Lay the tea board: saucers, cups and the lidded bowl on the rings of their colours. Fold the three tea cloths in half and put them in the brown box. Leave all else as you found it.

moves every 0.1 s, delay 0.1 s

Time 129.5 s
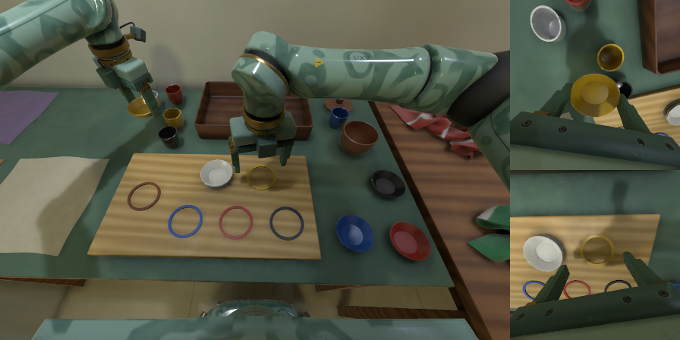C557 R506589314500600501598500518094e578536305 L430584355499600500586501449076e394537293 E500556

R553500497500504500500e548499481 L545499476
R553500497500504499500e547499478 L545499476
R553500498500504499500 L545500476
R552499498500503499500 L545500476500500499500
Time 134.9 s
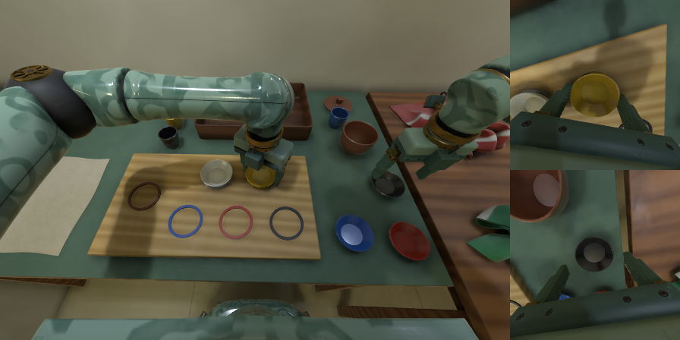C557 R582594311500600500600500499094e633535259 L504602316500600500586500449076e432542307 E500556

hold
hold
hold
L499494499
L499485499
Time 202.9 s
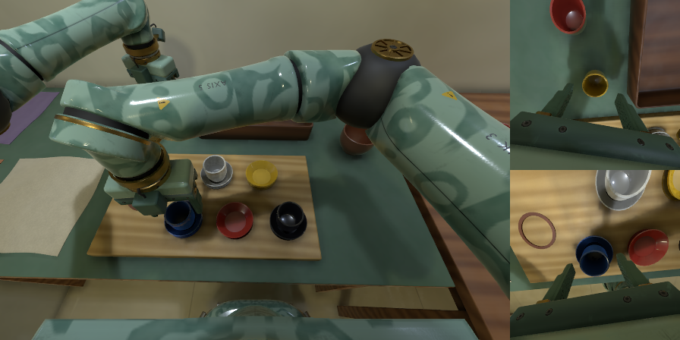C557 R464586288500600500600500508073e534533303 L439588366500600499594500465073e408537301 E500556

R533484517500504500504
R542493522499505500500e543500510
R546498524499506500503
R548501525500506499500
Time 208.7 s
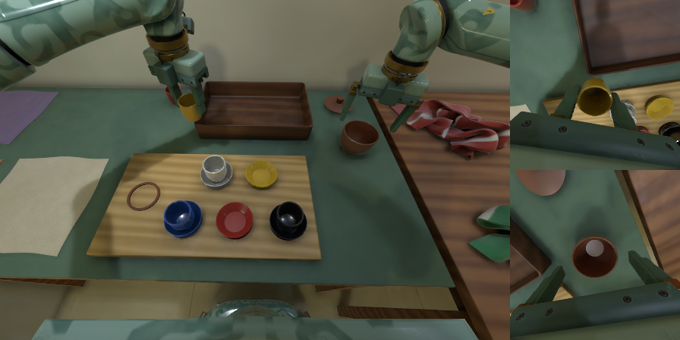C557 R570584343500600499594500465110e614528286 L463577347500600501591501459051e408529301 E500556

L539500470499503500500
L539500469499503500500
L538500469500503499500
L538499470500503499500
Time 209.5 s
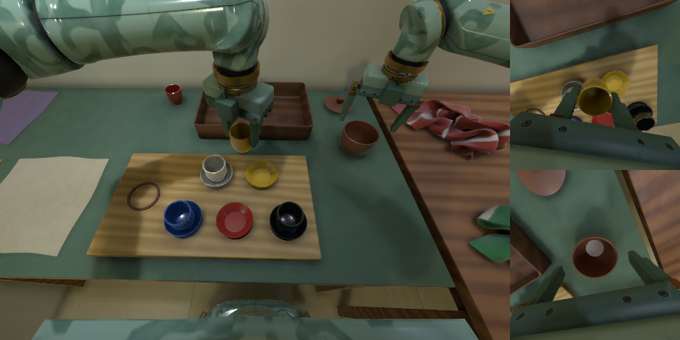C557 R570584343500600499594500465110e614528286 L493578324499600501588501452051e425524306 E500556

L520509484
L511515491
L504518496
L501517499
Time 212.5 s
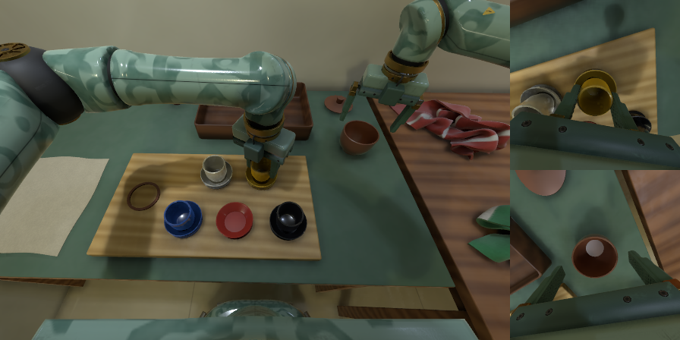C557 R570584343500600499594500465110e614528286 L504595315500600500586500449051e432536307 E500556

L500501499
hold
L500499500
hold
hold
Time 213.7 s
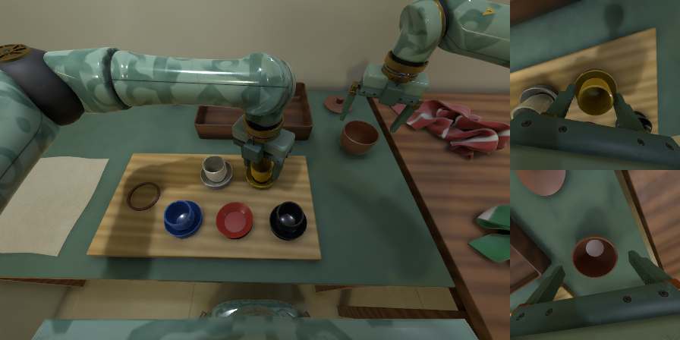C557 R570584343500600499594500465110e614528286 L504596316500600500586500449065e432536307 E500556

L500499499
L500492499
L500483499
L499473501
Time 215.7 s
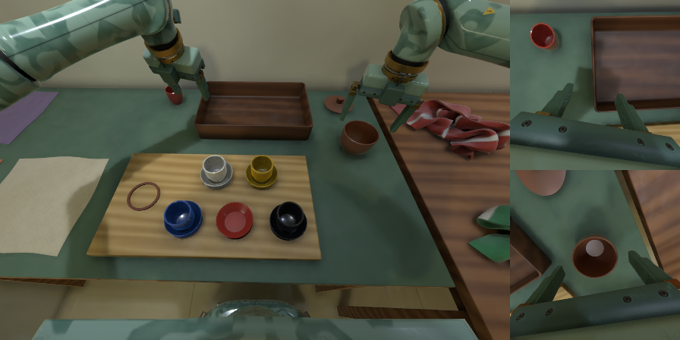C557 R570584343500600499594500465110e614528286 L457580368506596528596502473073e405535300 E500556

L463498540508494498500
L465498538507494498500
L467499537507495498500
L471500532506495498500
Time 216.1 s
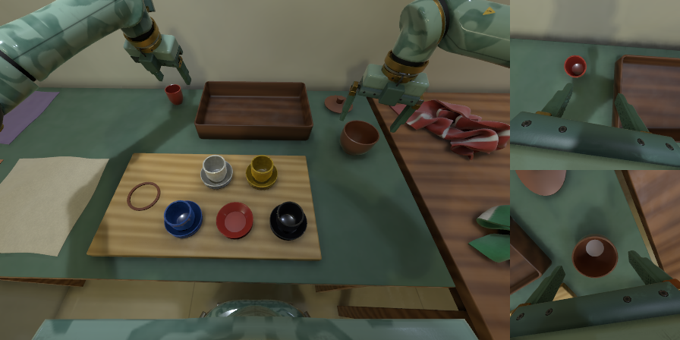C557 R570584343500600499594500465110e614528286 L442580384506593537598501482073e405537300 E500556

L477503526506496499500
L485509517504497500500
L493515509
L499516504
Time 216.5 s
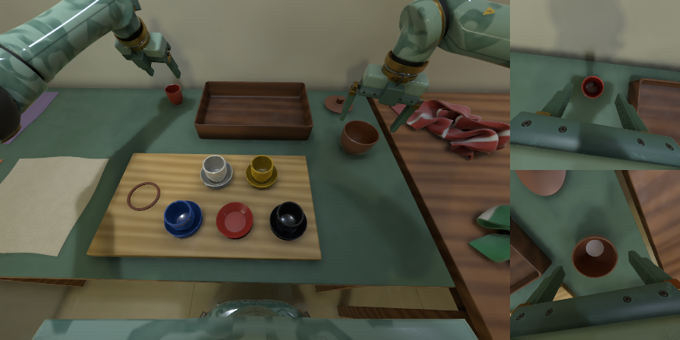C557 R570584343500600499594500465110e614528286 L433582393505590543599501487073e408539301 E500556

L501514501501500500500
L500509500
hold
L500500499
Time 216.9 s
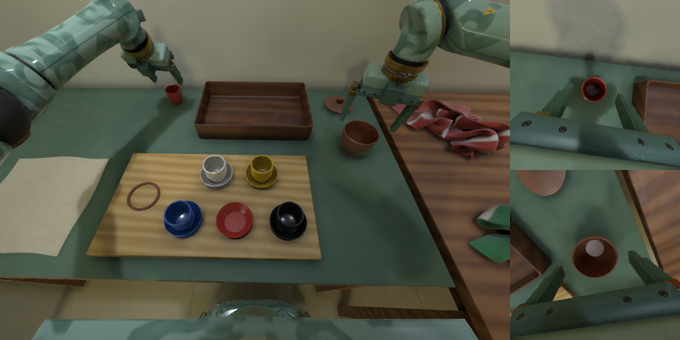C557 R570584343500600499594500465110e614528286 L433588395505590544599501487073e409542301 E500556

hold
hold
L500504501
L501511502
L501517503
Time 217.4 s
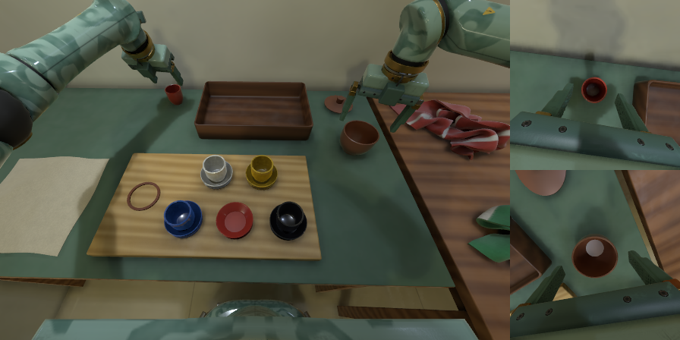C557 R570584343500600499594500465110e614528286 L433589395505590544599501487073e409542301 E500556

L501520504
L501519504500500499500
L501518504
L501514504
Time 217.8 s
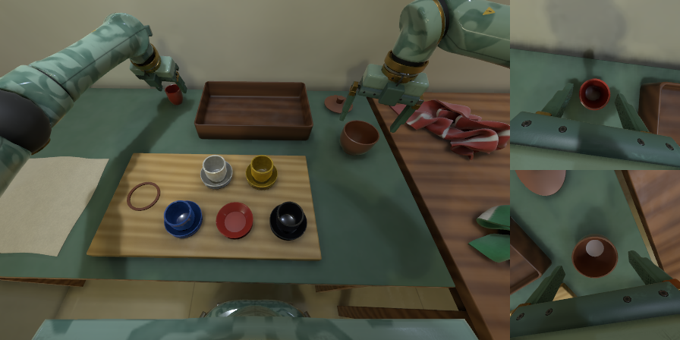C557 R570584343500600499594500465110e614528286 L433597397506590543599500487073e413546302 E500556

L500511502
L501506501
hold
hold
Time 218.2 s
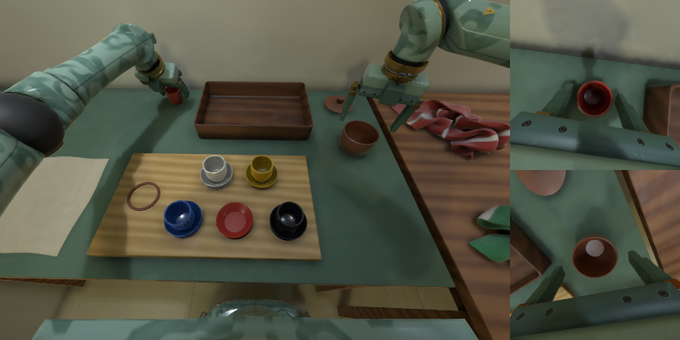C557 R570584343500600499594500465110e614528286 L434602398506590543599500487073e416548303 E500556

L499499499501500500496
hold
L499499499500500500500
L501499500500500500496
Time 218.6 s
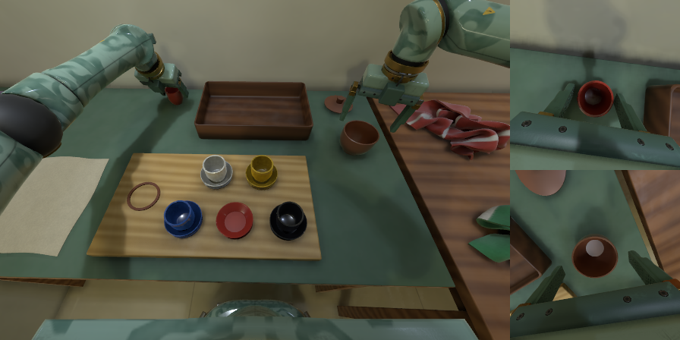C557 R570584343500600499594500465110e614528286 L433602398506590544599500487069e415548303 E500556

hold
L500499499500500500496
hold
L500499499500500500496
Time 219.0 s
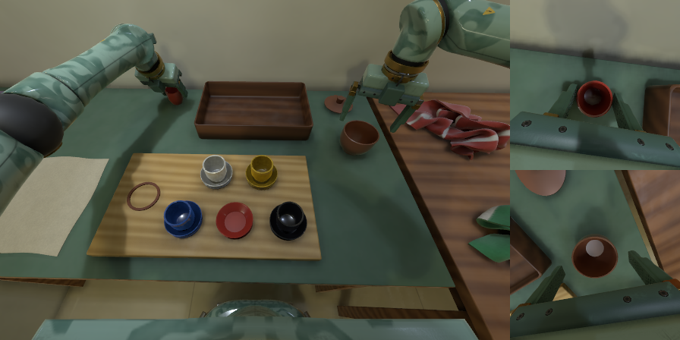C557 R570584343500600499594500465110e614528286 L433601398506590544599500487061e416548303 E500556

hold
L500499500500500500496
hold
L500499500500500500496
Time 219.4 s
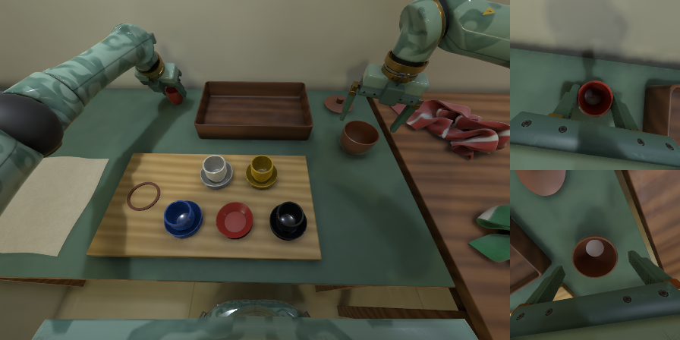C557 R570584343500600499594500465110e614528286 L433601398506590544599500487053e416548303 E500556

hold
L500499499500500500496
hold
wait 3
L500490499
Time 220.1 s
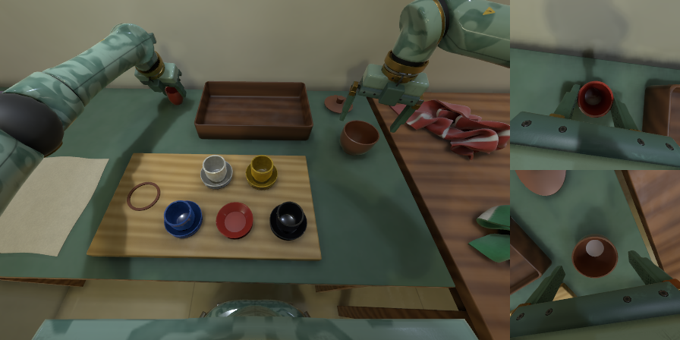C557 R570584343500600499594500465110e614528286 L433601398506590544599500487051e416548303 E500556

L500479497
L501467496e490482499
L501462494e489480498
L502459491500501500500
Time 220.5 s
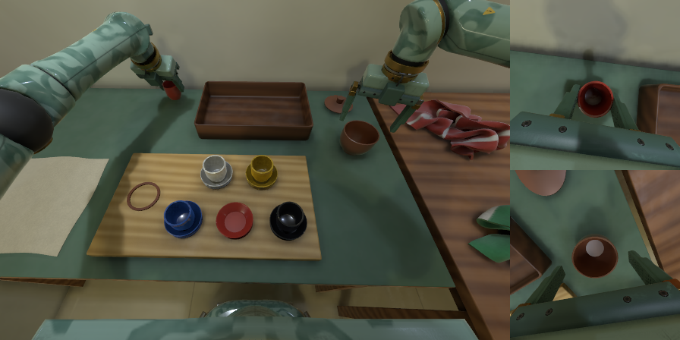C557 R570584343500600499594500465110e614528286 L434594397506590544599500487051e413544302 E500556

L505463486500503500500
L511474478500509500500
L516486469499515500500
L519494463499519500500
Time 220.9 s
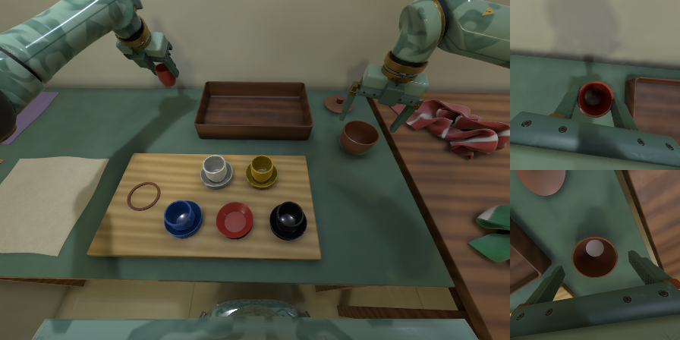C557 R570584343500600499594500465110e614528286 L435581393507589544599500484051e406539300 E500556

L520497461499520499500
L521499460499520499500
L521499460499520500500
L521499460499520500500
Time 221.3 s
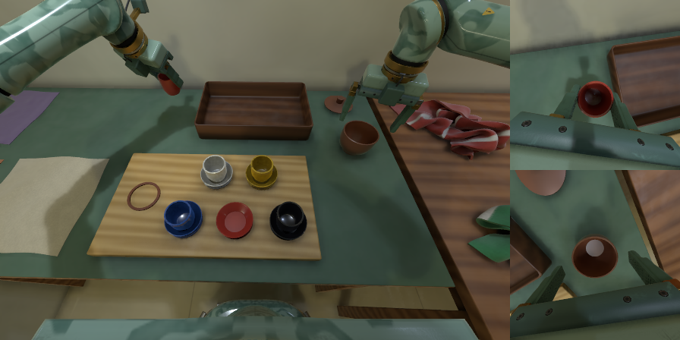C557 R570584343500600499594500465110e614528286 L444578376520590540590500456051e395541294 E500556

L521499460499519500500
L521498460500519500500
L521499459500520500500
L521499459499520500500
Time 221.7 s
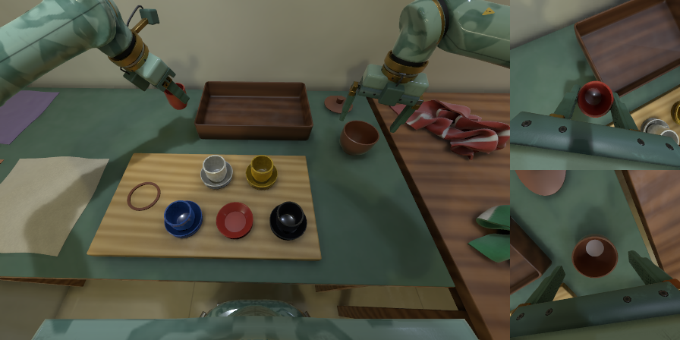C557 R570584343500600499594500465110e614528286 L452578360529590534575501434051e389542289 E500556

L521499459499520500500
L520498459499520500500
L520498459499519500500
L521499459499519500500
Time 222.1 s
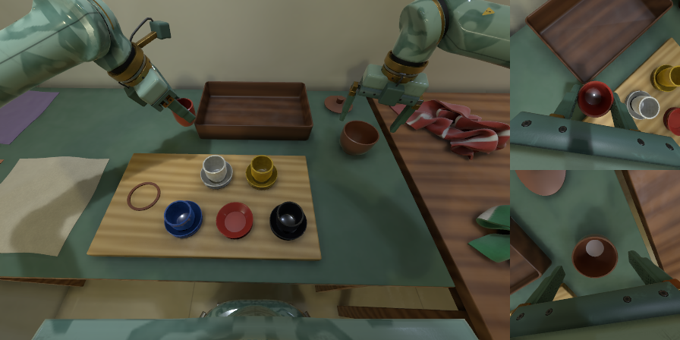C557 R570584343500600499594500465110e614528286 L460577343537590524553501415051e385543285 E500556

L522499458500520500500
L523499456500520499500
L524499455499519499500
L525500454499519500500
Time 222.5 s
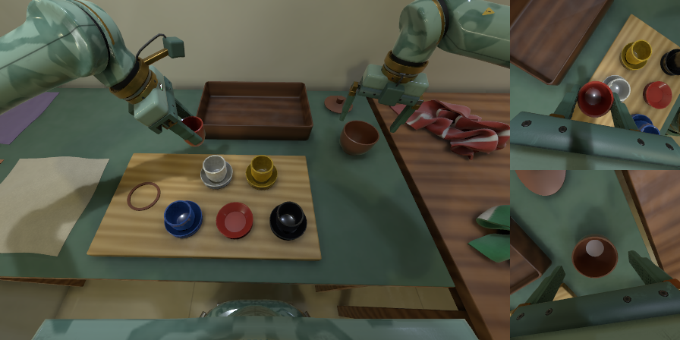C557 R570584343500600499594500465110e614528286 L469577326542590513529501404051e384543284 E500556

L526500454500519500500
L526500453500519500500
L526499453499519500500
L525499455499519500500
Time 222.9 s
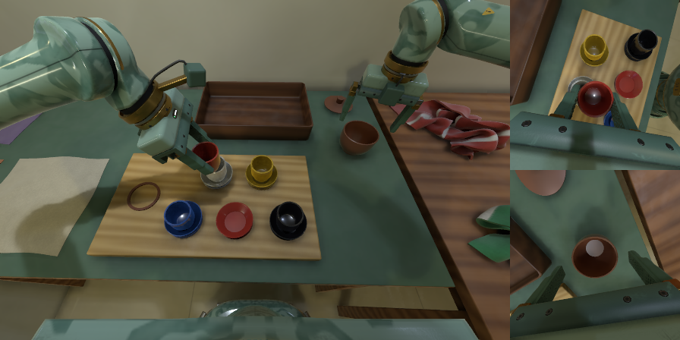C557 R570584343500600499594500465110e614528286 L479577307544590502503501400051e387544287 E500556

L523501458499517500500
L518505465500514500500
L513509474500511499500
L508515485
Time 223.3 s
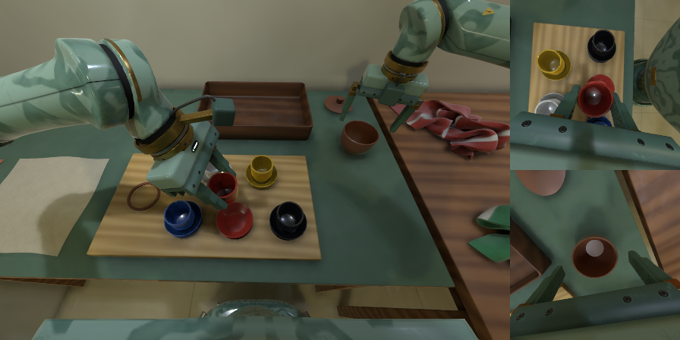C557 R570584343500600499594500465110e614528286 L487577292543590492481500402051e395545293 E500556

L503519493499502500500
L501518498
L500514499
L500508500501500500500
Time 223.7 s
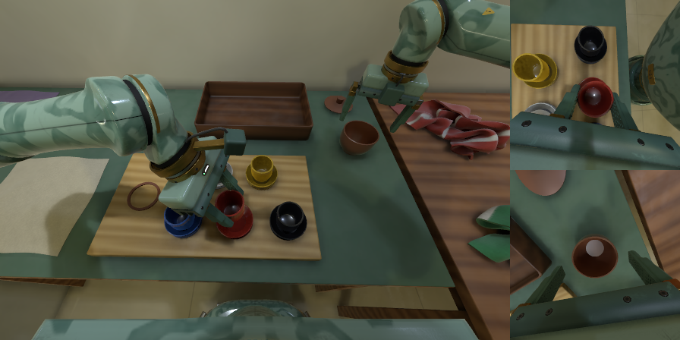C557 R570584343500600499594500465110e614528286 L490584286542590488473499404051e396550293 E500556

hold
hold
hold
L500500499
L500503499
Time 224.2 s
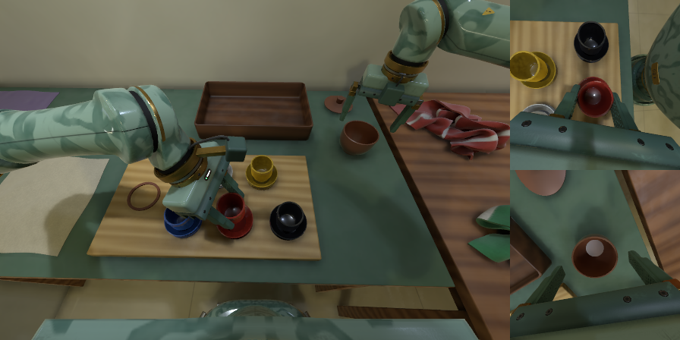C557 R570584343500600499594500465110e614528286 L490587286542590488473500404051e396552293 E500556

L500505499
L500505500
L500505500
L500505499
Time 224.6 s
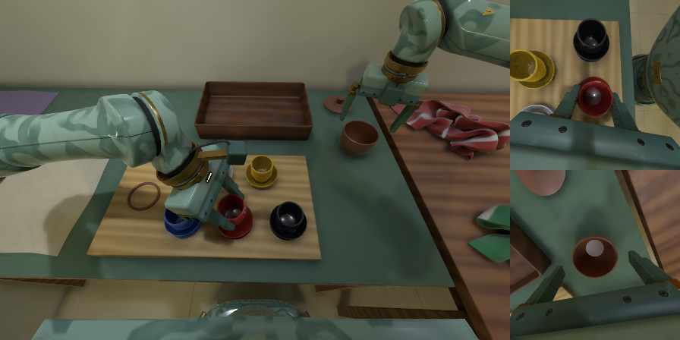C557 R570584343500600499594500465110e614528286 L490589286542590488473500404051e396553292 E500556

L500506499
L500506499
L500505499
L500505500
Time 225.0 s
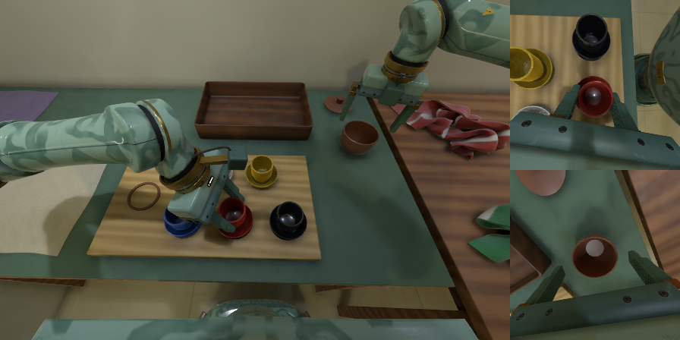C557 R570584343500600499594500465110e614528286 L490592286542590488473500404051e396555292 E500556

L500505500
L500505499
L500504499
L500503499
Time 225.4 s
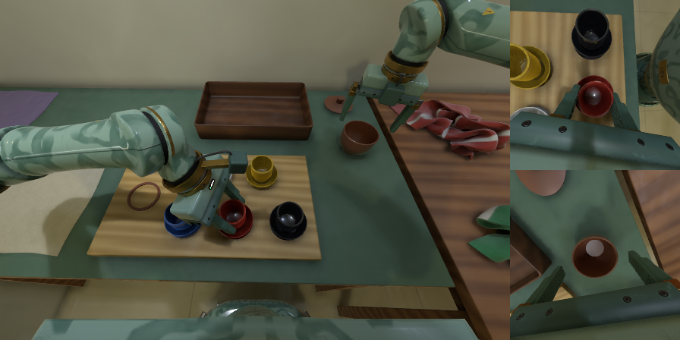C557 R570584343500600499594500465110e614528286 L490594286542590488473500404051e396557291 E500556

hold
L500501500
L500501500
L500502499
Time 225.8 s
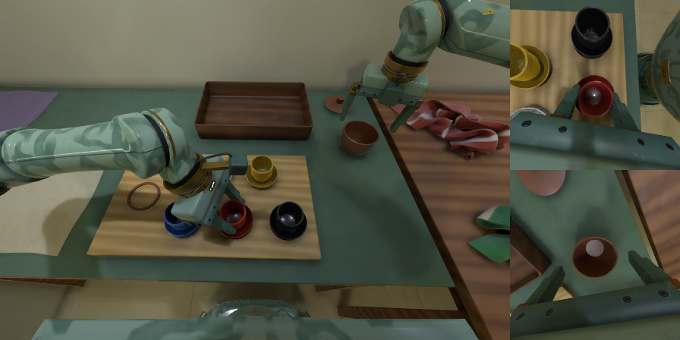C557 R570584343500600499594500465110e614528286 L490595286542590489473500404051e396557291 E500556

hold
L500501499
L500499500
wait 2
L500500499
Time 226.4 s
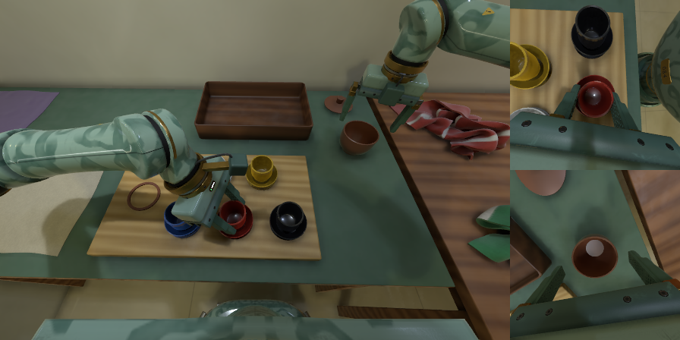C557 R570584343500600499594500465110e614528286 L491595286542590488473500404051e396558290 E500556

hold
hold
L500500499500500500522
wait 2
L500499500
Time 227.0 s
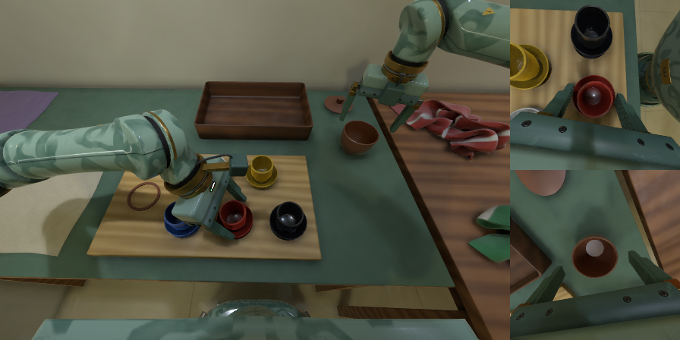C557 R570584343500600499594500465110e614528286 L491595286542590488473500404073e396558290 E500556

L500495500
L500486500
L500475499
L500466500
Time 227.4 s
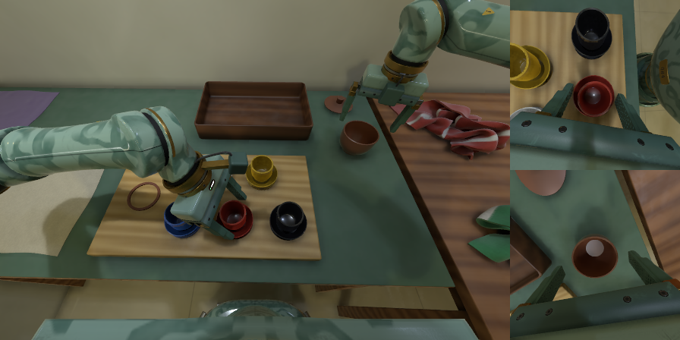C557 R570584343500600499594500465110e614528286 L491593286542590488473500404073e396556291 E500556

L496463501500498500500
L488467504499495502500
L477477507499490503500
L468488511499486504500
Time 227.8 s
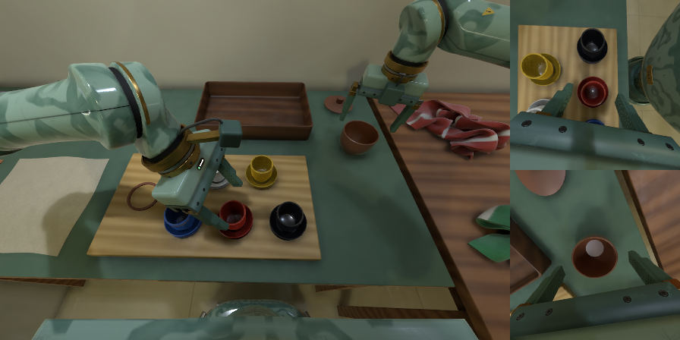C557 R570584343500600499594500465110e614528286 L488579287542590490477500403073e395545293 E500556

L462496513499483505500
L459498515499482506500
L459499515499482507500
L459499514499482507500
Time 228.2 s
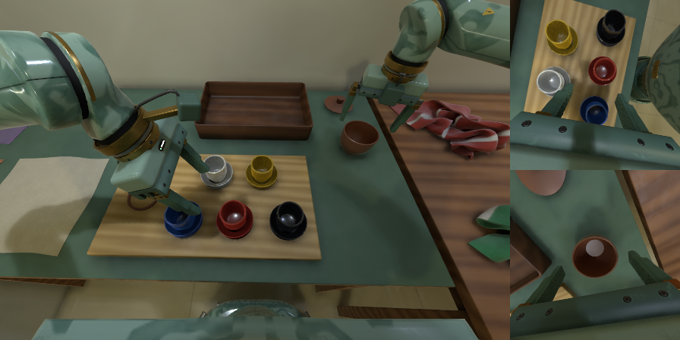C557 R570584343500600499594500465110e614528286 L474576293537593498500498400073e383538284 E500556

L459499514499482506500
L458499514499482506500
L458499514499482506500
L459498514500482507500
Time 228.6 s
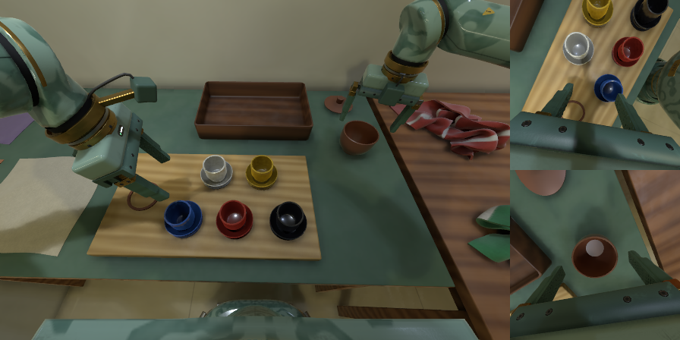C557 R570584343500600499594500465110e614528286 L459576298530595504522497403073e374535272 E500556

L458498513499482506500
L458499511498481505500
L457500508497481505500
L456500505497482505500
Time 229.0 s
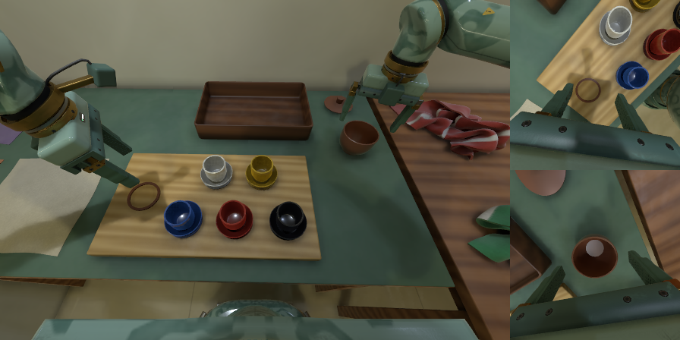C557 R570584343500600499594500465110e614528286 L439575304520598509550498413073e368533262 E500556

L456500504496482504500
L455500503496482504500
R500503499 L455500503496482504500
R500509499 L456500503496481503500
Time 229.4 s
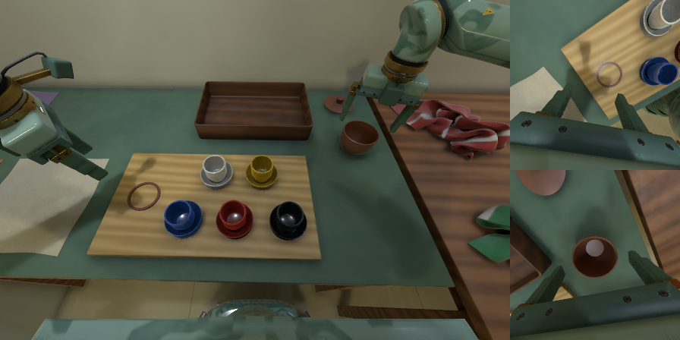C557 R570584343500600499594500465110e614528286 L421575306512599508571498430073e364533252 E500556

R500516498 L457500504496482503500
R499521498 L459500503496483504500
R499522498 L463500503496484504500
R499519498 L467500502497486503500
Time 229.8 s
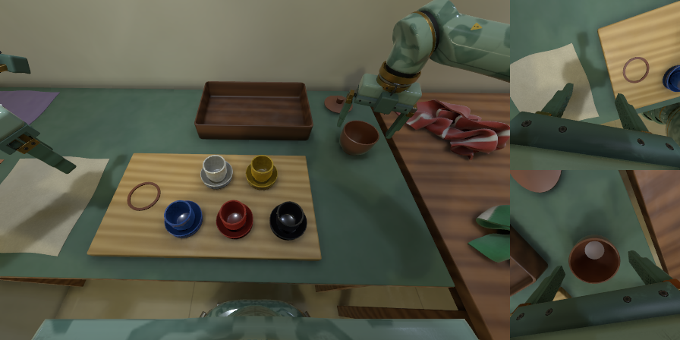C557 R570590343500600499594500465110e614531286 L403575308506600505587497450073e363533245 E500556

R499516498501500500500 L471500502498488502500
R500513499 L475499501498490502500
R500508499 L481499501498492502500
R500504499 L486500501499494502500
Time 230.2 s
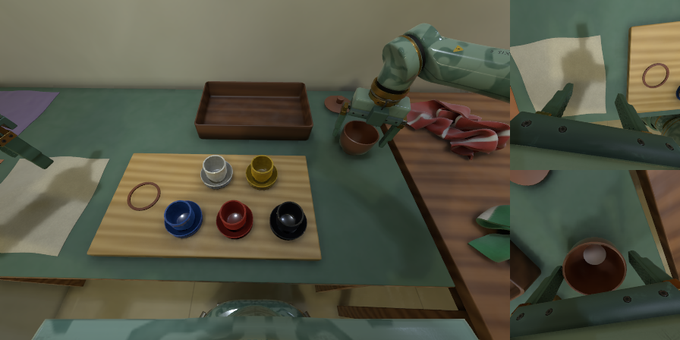C557 R570597342500600500594500465110e614534286 L391575309502600501594498467073e362533243 E500556

L490500500499496501500
L495499499500498501500
hold
hold
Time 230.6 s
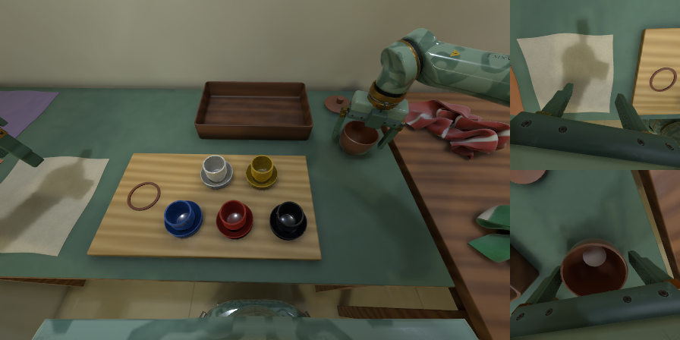C557 R570598342500600500594500465110e614535286 L386575309500600500596500473073e362533242 E500556

L500500500
R500499500500500500495
hold
R500499500500500500495
